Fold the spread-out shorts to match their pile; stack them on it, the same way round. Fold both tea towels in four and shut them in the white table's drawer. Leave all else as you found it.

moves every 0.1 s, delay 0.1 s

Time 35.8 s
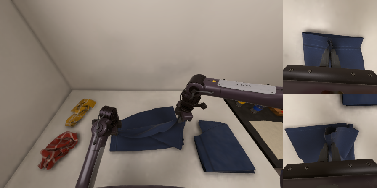C546 R559644332500600500505500400009e610547287 L461659318500600500495500600006e448628231 E500546

R498515520 L498506505
R499516520 L498506505
R498515520 L498505505
R498514520 L499506505
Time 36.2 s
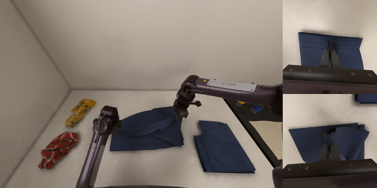C546 R559651341500600499505499400009e604550293 L460662320500600500495500600006e448628233 E500546

R498515520 L499506505
R499515520 L498506505
R499515520501500500500 L498506505
R498515520 L499505505
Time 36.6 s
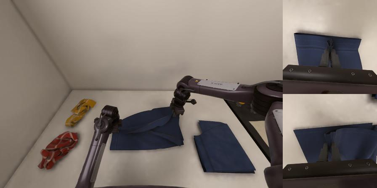C546 R558658350500600499505499400009e596555298 L460665323500600500495500600006e448627235 E500546

R498515520 L499505504
R498514520 L498506504
R499511516 L498505504
R500508511 L499502503501499500500
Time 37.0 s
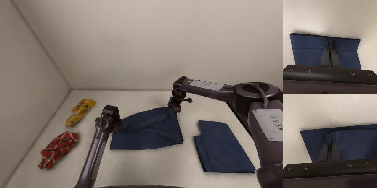C546 R558666361500600500505500400009e587560302 L460668326500600500495500600006e447627237 E500546

R500504505 L499501500
L499500498500500500500
hold
hold
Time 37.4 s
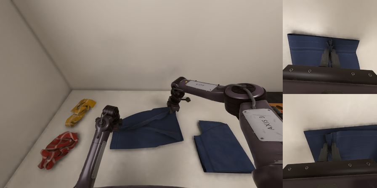C546 R557668364500600500506500400009e583562303 L459669327500600500494500600006e447627237 E500546

hold
hold
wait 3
R500501500500499500521 L499502501500500500525
R500503502 L499504502
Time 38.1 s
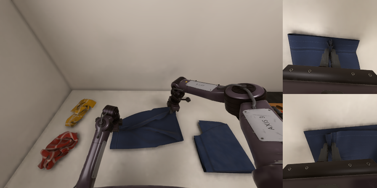C546 R557668364500600500506500400009e583562304 L459669327500600500494500600006e448627237 E500546

R500504504502500500500 L499503504
R500502507503501500500 L500502507
R499501507503500500500 L500501508
R498500508504500500500 L500500509
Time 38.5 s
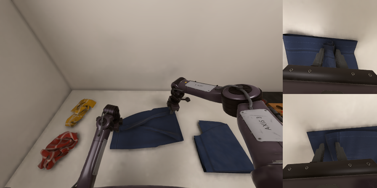C546 R558670367500600503506503400030e582563304 L459671329500600500494500600031e448627239 E500546

R499499509504500500500 L499500510
R499499510504500500500 L499500511
R499499510505500500500 L499500511
R499499510505500500500 L499499511
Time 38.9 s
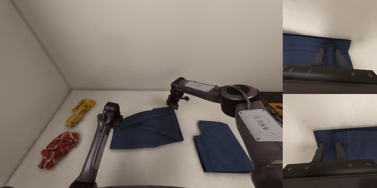C546 R557670371500600509506509401030e581564304 L459671334500600500494500600031e448627244 E500546

R499499510504500500500 L499499511
R499499510504500501500 L499500511
R499499510504500500500 L499500511
R499499511503500500500 L499500512
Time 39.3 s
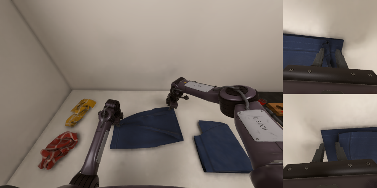C546 R557670376499599514506514401030e580565304 L459671339500600500494500600031e448626249 E500546

R498498512503500500500 L499500512
R499498512503500500500 L498499512
R499499511503500500500 L498499512
R499499511504500500500 L499500511
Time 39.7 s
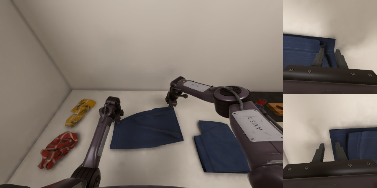C546 R557670382499598519506519402030e577566305 L458671345500600500494500600031e448624254 E500546

R499498510504500500500 L500500510
R499498508503500500500 L499499509
R499499505503500500500 L499499507
R500499502503500500500 L500499505
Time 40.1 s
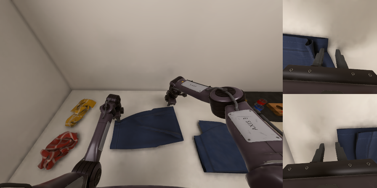C546 R556670387499597524506524403030e574568305 L458671350500600500494500600031e448623259 E500546

R500497499 L500497504
R501495498 L500496503
R500494498 L500495502
R499492498 L500492501
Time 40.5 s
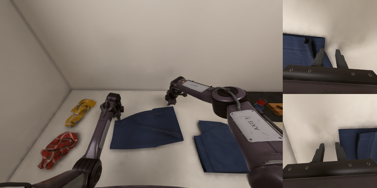C546 R556669387499597526506526404030e575567305 L458670352500600500494500600031e448622261 E500546

R499490498 L499489501
R500488498 L499488501
R500487498 L500487501
R500486498 L500485501
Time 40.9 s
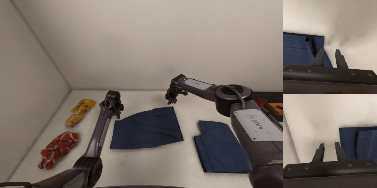C546 R556665387499597526506526404030e577565305 L458666353500600500494500600031e449621262 E500546

R499485498 L500484500
R500485498 L500485500
R500487498 L500487499
R500491498 L500490499
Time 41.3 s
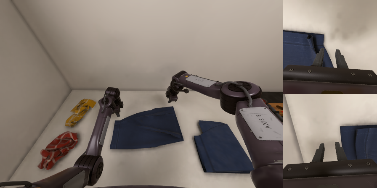C546 R556659388499597526506526404030e580561305 L458660353500600500494500600031e449620264 E500546

R500495498 L499494499
hold
hold
L500500499
hold
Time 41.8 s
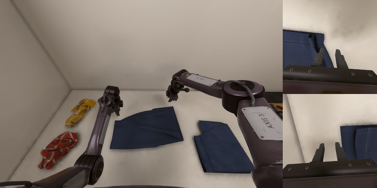C546 R556658387499597526506526404030e581560304 L458658353500600500494500600031e450620264 E500546

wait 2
R500499497 L500499498
hold
R500498498
hold
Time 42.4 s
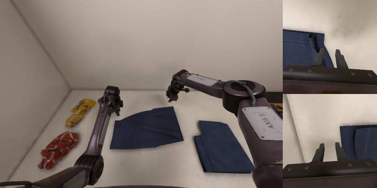C546 R556658387499597526506526404030e581560304 L458658353500600500494500600031e450620264 E500546

hold
R496499491498500500510 L499499492
R493500483496499500500 L498500485
R489500475493499500500 L498500477
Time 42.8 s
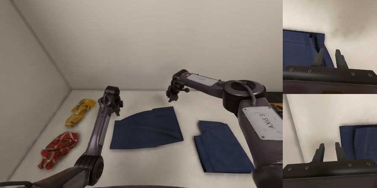C546 R556658386499597524506524403030e581559304 L458658352500600500494500600031e450621263 E500546

R486500469490499499500e491496503 L498500472
R484501468489499499500 L498501470
R484501470490499499500 L497502472
R484502471491499499500 L498503474
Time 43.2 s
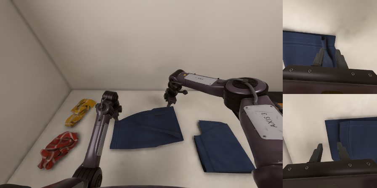C546 R550658375499599512507512401040e581557305 L458658341500600501494499600031e450624253 E500546

R485504472492499500500 L499504475
R484509472495499500500 L499509475
R484514475498500500500 L499515477
R489520481 L499519482
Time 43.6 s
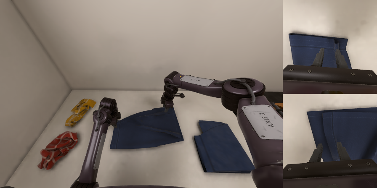C546 R544660363500600501509501400040e580558305 L457660331500600500494500600031e450627242 E500546

R494523489 L499521488
R498522495 L499520494
R500517498 L499515497
R500509499 L500508498
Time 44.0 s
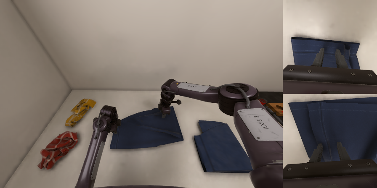C546 R541670358500600500509500400040e579564305 L457669325500600500494500600031e448627236 E500546

hold
hold
hold
R500499499500500500497
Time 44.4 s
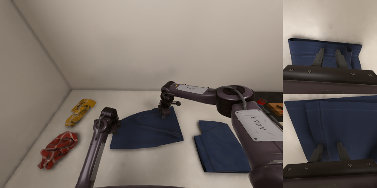C546 R541672357500600500509500400040e578565305 L457671325500600500494500600031e448627235 E500546

R500499499500500500496
hold
R500499498500500500497
hold
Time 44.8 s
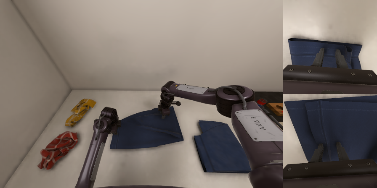C546 R541672357500600500509500400033e578565305 L457671325500600500494500600031e448627235 E500546

R500499499500500500497
hold
R499499499500500500497
hold
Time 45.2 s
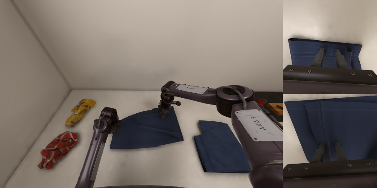C546 R541672358500600500509500400027e578565305 L457671325500600500494500600031e448627235 E500546

R500500498500500500497
hold
R500499498500500500497
R500499499
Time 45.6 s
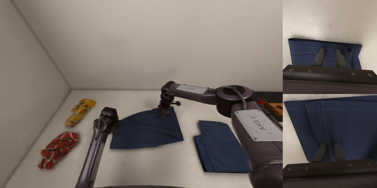C546 R541672357500600500509500400021e578565305 L457671325500600500494500600031e448627235 E500546

R500499499500500500497
hold
R500499498500500500497
hold
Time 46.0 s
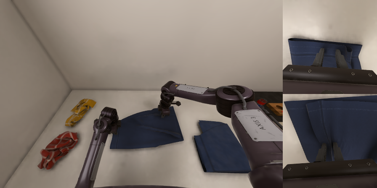C546 R541672357500600500509500400015e578565305 L457671325500600500494500600031e448627235 E500546

R500499499500500500497
hold
R500499499500500500497
hold
